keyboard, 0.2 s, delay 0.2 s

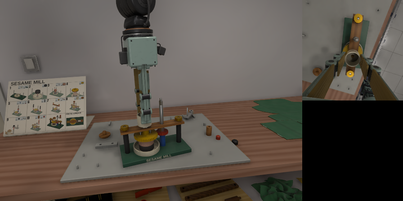R -37 207 520, 0 100 0, 27 0 -96, 48. Base. Camera 372, -2 30 95, 100 6 0

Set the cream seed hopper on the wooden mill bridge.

> x2
